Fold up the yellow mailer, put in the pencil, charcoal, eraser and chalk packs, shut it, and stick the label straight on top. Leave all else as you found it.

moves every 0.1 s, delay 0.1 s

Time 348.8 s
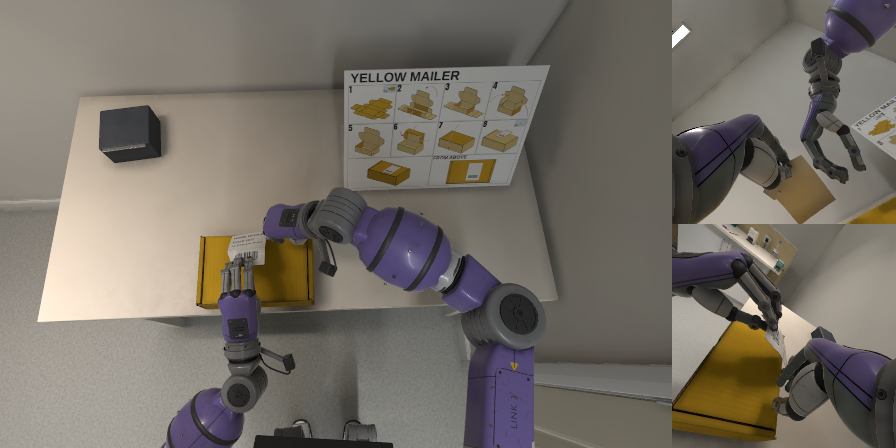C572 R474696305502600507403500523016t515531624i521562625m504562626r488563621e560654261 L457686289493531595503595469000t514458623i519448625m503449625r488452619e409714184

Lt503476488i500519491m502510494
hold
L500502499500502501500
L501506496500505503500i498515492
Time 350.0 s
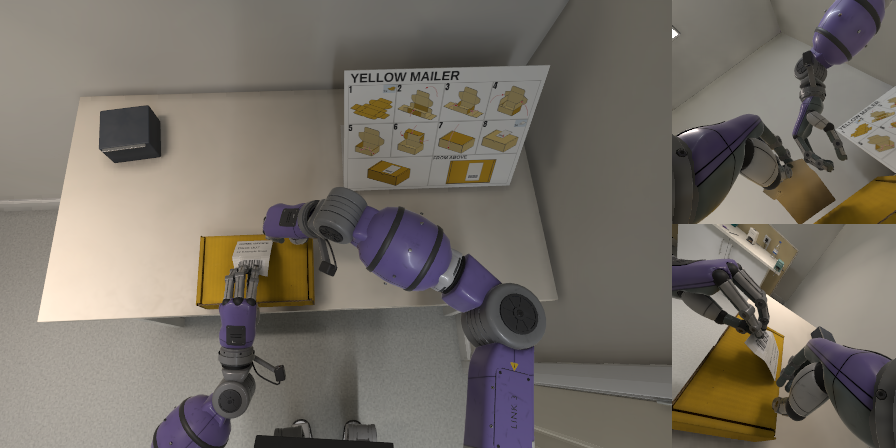C572 R474696305502600507403500523016t515531624i521562625m504562626r488563621e560654261 L458691286501532595493595468000t513458623i523449625m503450624r488452619e402710180

L500506502501497499500t504478490i497511494m502508495
L500510502501497498500t505485494i497508496m502507496r500499501
L500512499t505486494i498511495m501509495
L500513496
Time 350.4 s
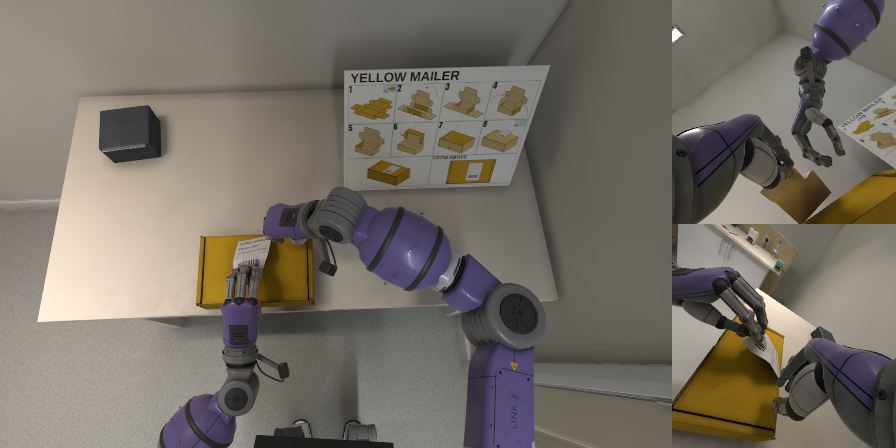C572 R474696305502600507403500523016t515531624i521562625m504562626r488563621e560654261 L458694287499531595496595469000t513457623i521447625m505449625r488451620e404711179

R500500500 L500513493i499513494
L501511494
L501506497
Lt505485494i497510496r500501500
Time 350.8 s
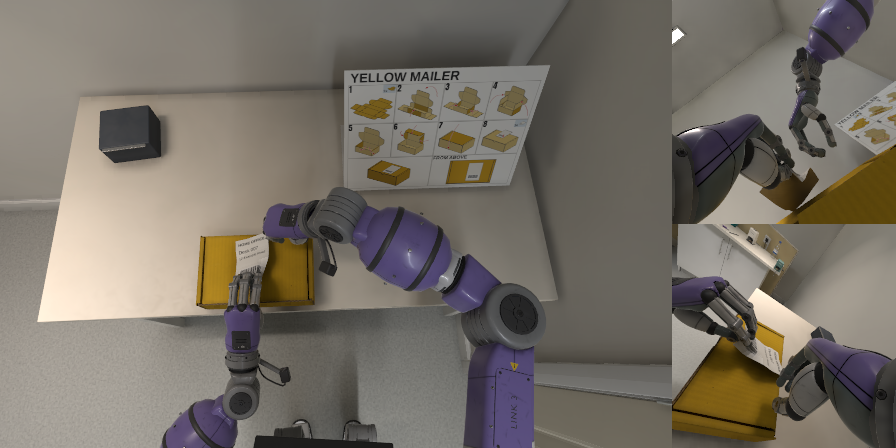C572 R474696305502600507403500523016t515531624i521562625m504562626r488563621e560654261 L458699284499531595496595469000t514457623i523449624m504450624r488451620e404711177

hold
hold
L500493503i498512494
L499487506
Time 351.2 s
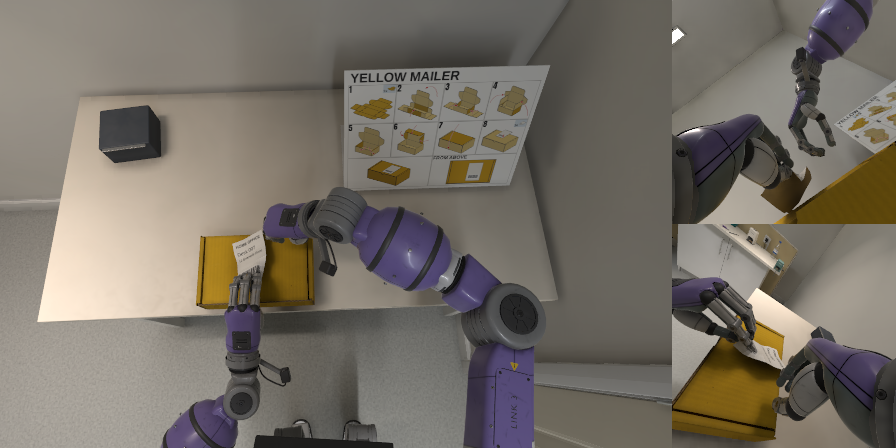C572 R474696305502600507403500523016t515531624i521562625m504562626r488563621e560654261 L458698285499531595496595469000t514457623i521448625m504450624r488452620e405711177

L500484506
L500483504t506485495i499513495r500501500
L500483502
L500484501
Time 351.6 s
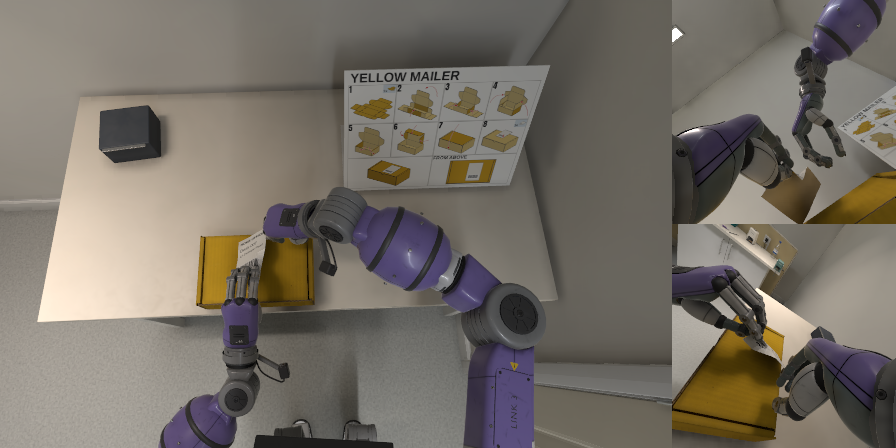C572 R474696305502600507403500523016t515531624i521562625m504562626r488563621e560654261 L458691287499531595496595469000t515457623i523448625m504451624r488452620e405711180

L500490501
hold
Lt505485494m500508496r500501500
hold
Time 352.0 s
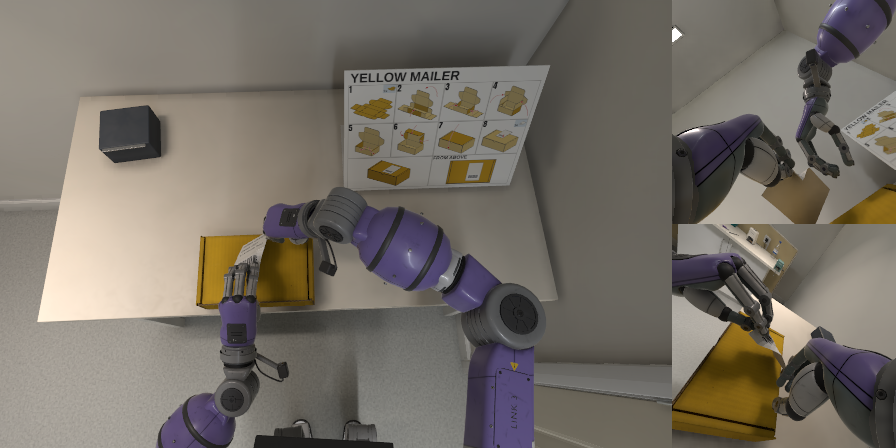C572 R474696305502600507403500523016t515531624i521562625m504562626r488563621e560654261 L458688287499531595496595469000t515456623i523449625m504451624r488453620e405711181

L500500500499501501500
L499500500498504505500t506484494m501506497
L498499500498507509500
L498499500498509511500
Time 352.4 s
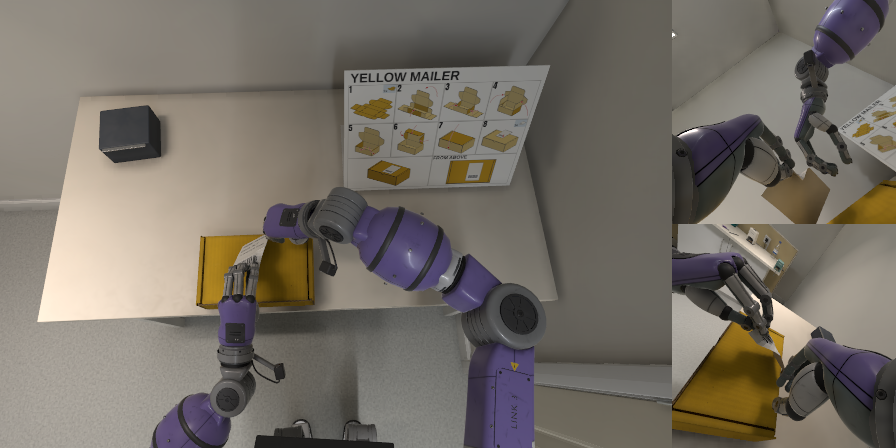C572 R474696305502600507403500523016t515531624i521562625m504562626r488563621e560654261 L458688287502533594488594468000t515456623i523449625m503451624r488454620e400708182

L499498500497510512500t506484493i497513494m502507497r500501500
L499498501497510512500
L499499501497510511500
L498499500497509511500m501509495
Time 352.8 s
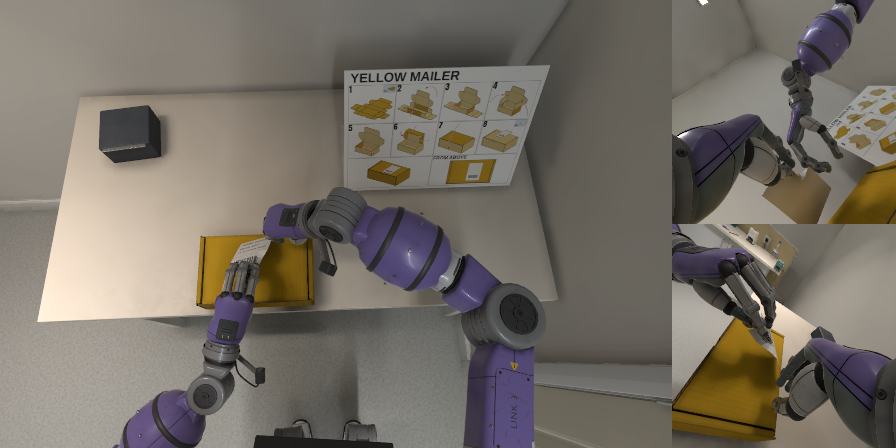C572 R474696305502600507403500523016t515531624i521562625m504562626r488563621e560654261 L457688287509538592467589467000t515456623i524449625m504451625r488454620e388698185

L498499500498509511500
L499499500499506507500
L500500500t506484493i496514494m502507496r500501500
hold
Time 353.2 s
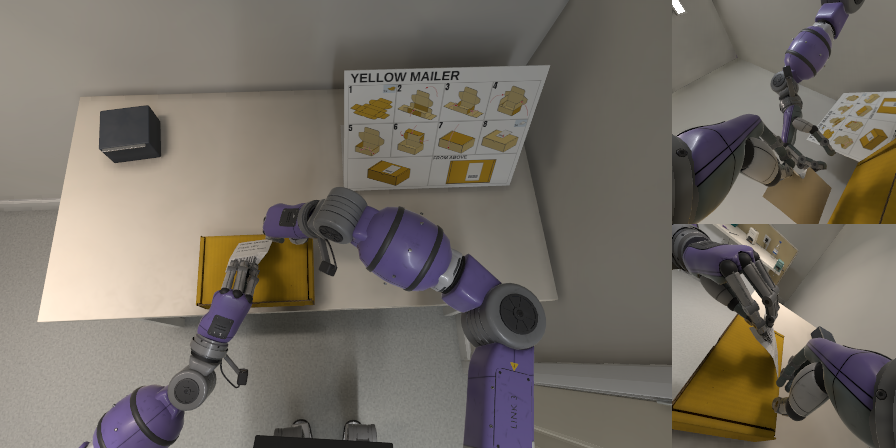C572 R474696305502600507403500523016t515531624i521562625m504562626r488563621e560654261 L457688287513540591455584469000t515456623i524449625m503452625r488455620e382691187

hold
L501503501499501504500t506483493m500509495
L502506501499503507500
L502506501500503509500
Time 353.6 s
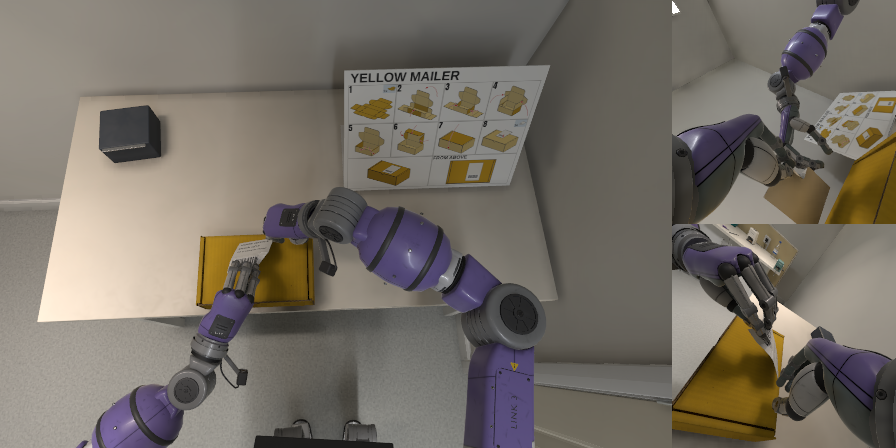C572 R474696305502600507403500523016t515531624i521562625m504562626r488563621e560654261 L458689287513542590451581469000t515456623i523450625m503453624r488455620e381689189

L501507501499503508500i496515494m502506497
L500504501499502505500
hold
Lt506481492m502508495
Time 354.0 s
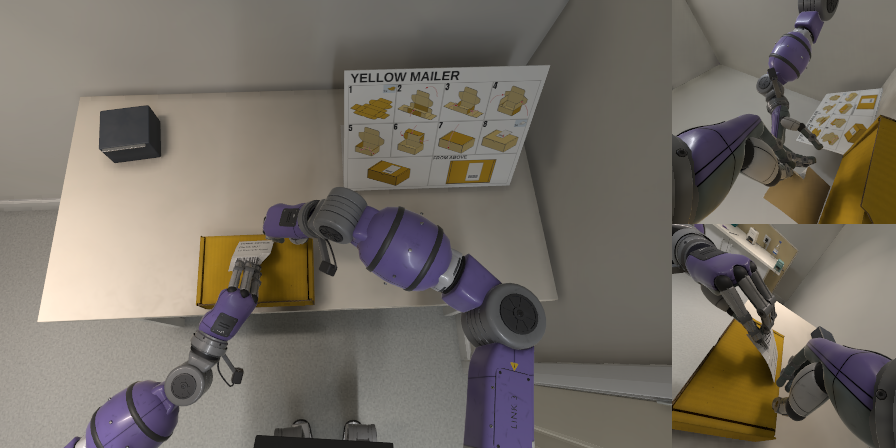C572 R474696305502600507403500523016t515531624i521562625m504562626r488563621e560654261 L458691288512543589443577470000t515457624i524451625m503452625r488455620e380687190

hold
L500500499501500500500
L500504497502500500500i495514493m500510494
L500509495503500500500
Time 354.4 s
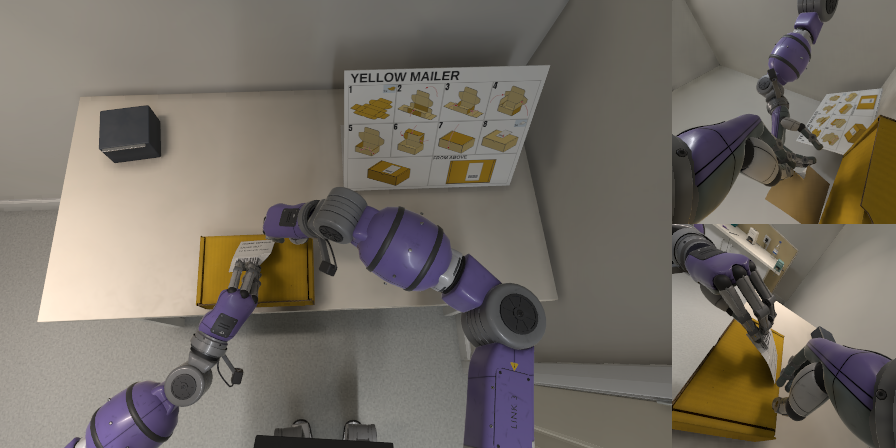C572 R474696305502600507403500523016t515531624i521562625m504562626r488563621e560654261 L458691287512542590443577471000t516457624i525451625m505452625r488455620e380688189

L500512493506500500500
L500514491509500500500t507480492m502507496
L500516491510499501500t507479491i494513494r501501500
L500516492509499501500t506481492
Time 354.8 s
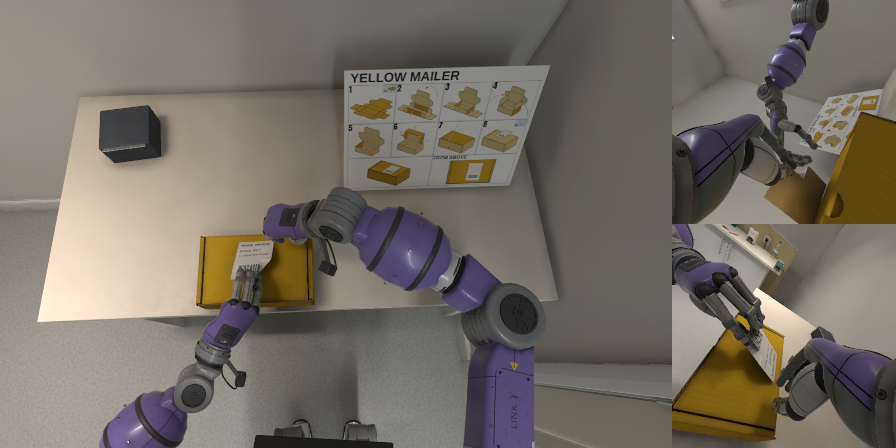C572 R474696305501600507403500523016t515531624i521562625m504562626r488563621e560654261 L458697284511532594443580480000t516456624i525451625m504453625r488456620e386696180

L501510495506500501500i494515493m501509495e506506493
L501504498503501500500t508482493i497518492e502503497
Le501501499
hold
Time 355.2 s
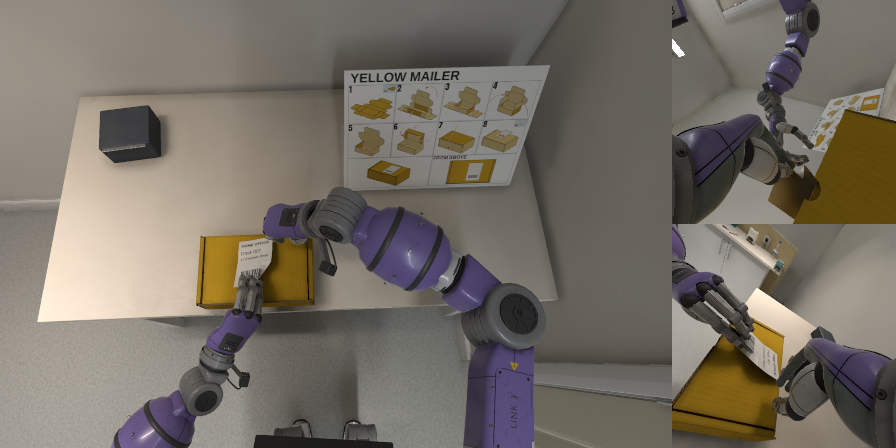C572 R474696305502600507403500523016t515531624i521562625m504562626r488563621e560654261 L458699282512526596443581485000t515456624i522450626m504453625r489456620e388698178

hold
R481507499 L500501499501500500500
R462513499 L500503499503500500500t509481491
R455517498 L499504499503500500500
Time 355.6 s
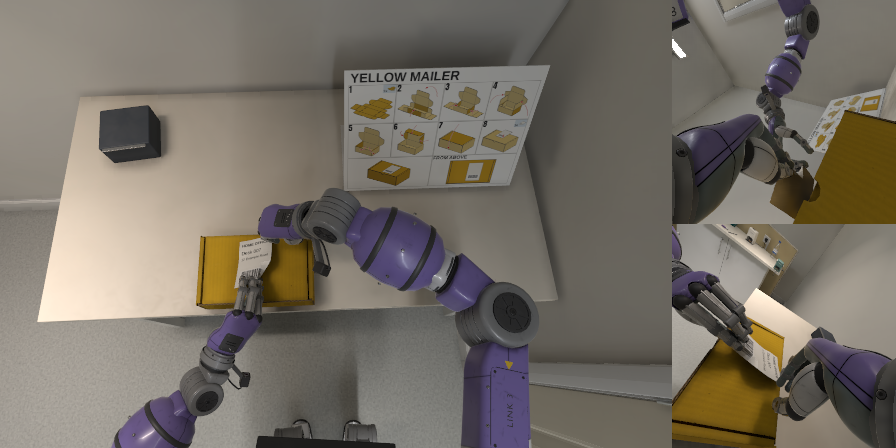C572 R467698305501600506403500523016t515531624i521562625m504562626r488563621e554655262 L458700282512525596443581486000t515456624i521450626m504454624r489456620e388698178

R460517498e465504503 L499504500503500500500
R476517499 L500504499504500501500
R491516500t500501500 L501503499504500501500
R498516500 Lm500506497
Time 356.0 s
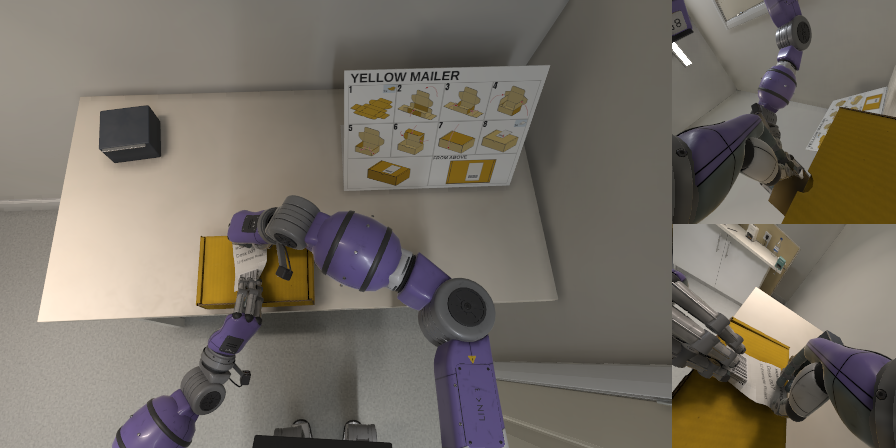C572 R456705305502600506403500523020t514527625i521562625m504562626r488563621e543657262 L458701282511520597442581490000t515457624i521450626m504455624r489456620e387697179

R500513500t501505500i499501500 L501500500t509476489i498520490m501506496
R501511500t501508499 Lt510473487i498521490m501507496r500501499
Rt501510499i499503501 Lt510469484i497522488m501509494
R501509501500500499500t501512498m500503501 Lt510470485i497521489m500512492
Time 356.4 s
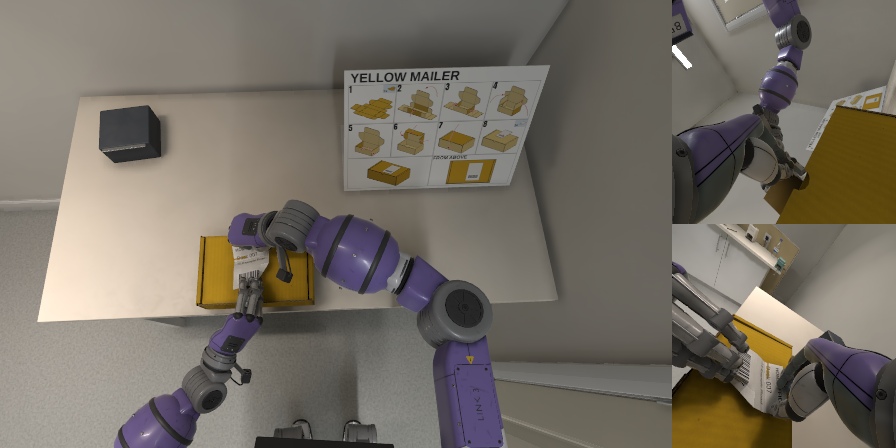C572 R455707304501600507403499522021t514524626i521560625m504560624r488563621e544659262 L458702282511520597442581490000t515457624i521451625m505453625r489457620e388698180

Rt501513497i500504501 L501498498m500511493
R501508501t501514497m499503501 Li496521489
R502503501500500499500t502515496i500504501
R503498501t502516496
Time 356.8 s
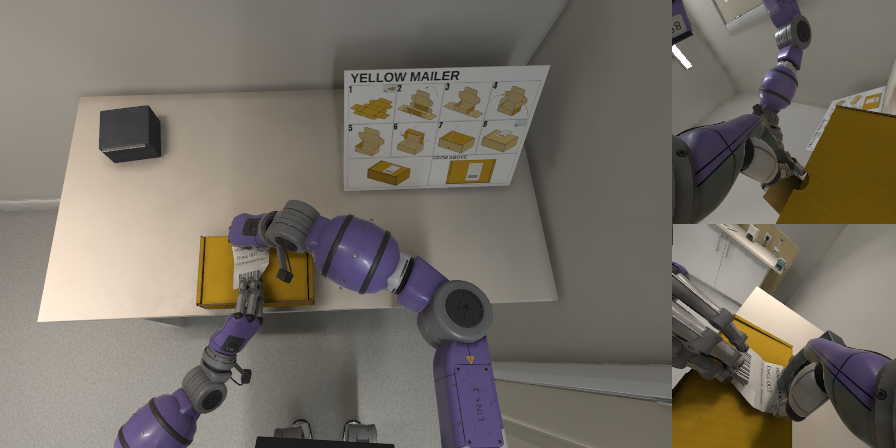C572 R456706304501600507402500522021t514526625i521562625m504563625r488563621e544659262 L458702282511520597442581490000t515457624i522451625m505453625r489457619e388698180

R502492501t502516496m500501501
R502488501t502515496m500499500
R501484500m501499500
R501483500
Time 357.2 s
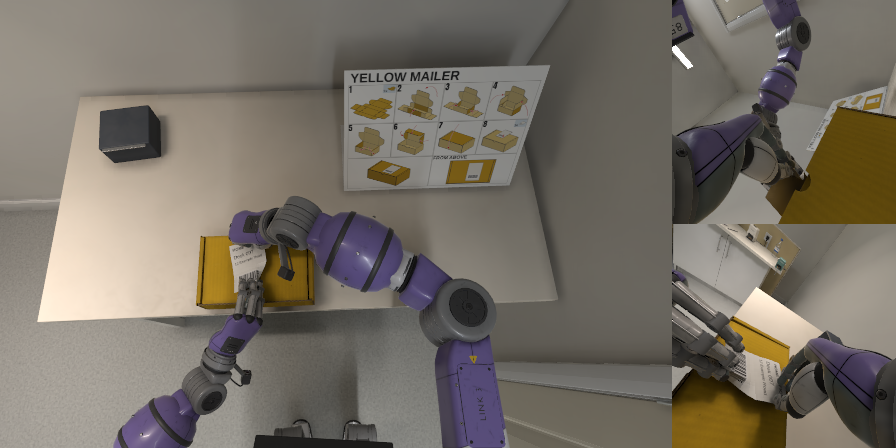C572 R457702305502600507402500522011t515538623i521565626m504563626r488563621e545656263 L458702282511519598442581490000t515456624i522450625m505454624r489457619e387698179

R500489500t501504498i500498500
R500496500t501501500
Rt501499501i500498500 Lt509478490i496519491m500508495r500499501
Rt501498501 Lt509480492i497517492m500507496
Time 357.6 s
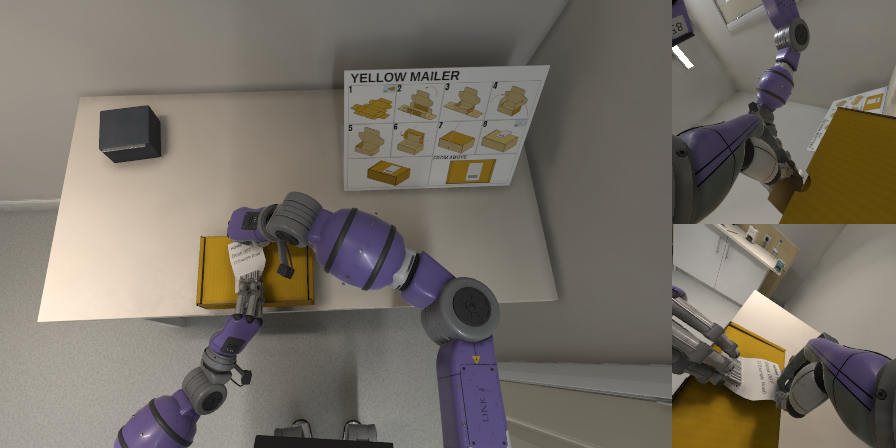C572 R457699305502600507402500522010t516538623i521563626m504563626r488563621e545655263 L458701282511519598442581490000t516456624i523450626m505454624r489457620e387698179

Rt500498501 Lt509480491
Rt500497501 Li497519491
Rt500497501
R499500499t500497500
